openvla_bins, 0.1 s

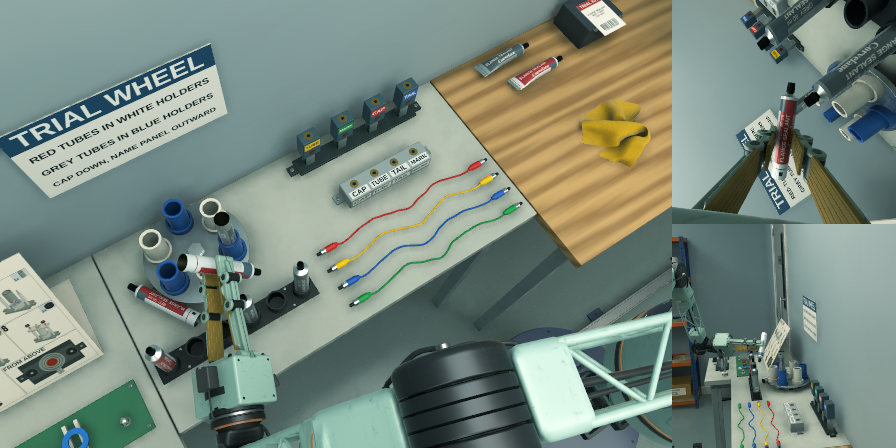R -211 88 1019, -21 -90 38, -72 40 56, 29. Base. Camera 2099, 4 -39 -92

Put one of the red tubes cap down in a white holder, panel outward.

119 123 132 121 99 146 41 128 128 128
